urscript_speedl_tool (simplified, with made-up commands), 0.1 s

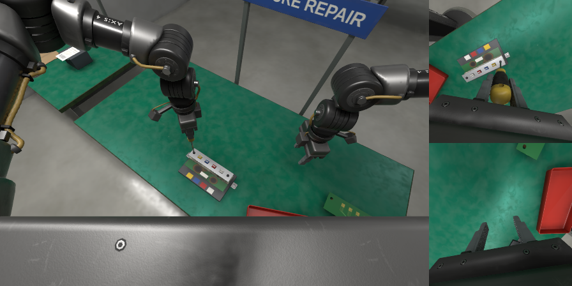R 298 563 283, 0 100 0, 0 0 -100, 55. L -85 512 343, 0 100 0, -26 0 97, 33. Base. Head 0 60. Camera 1525, 0 87 50, 100 0 0

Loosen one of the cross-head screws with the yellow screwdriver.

right: speedl(in_tool([0.000, 0.000, 0.000, 0.00, 0.00, 0.00]), a=5)
right: rq_move(128)
left: speedl(in_tool([0.000, 0.000, 0.000, 0.00, 0.00, 2.06]), a=5)
left: rq_move(255)
set_base([0.000, 0.000, 0.00])
set_head([0.00, 0.00])
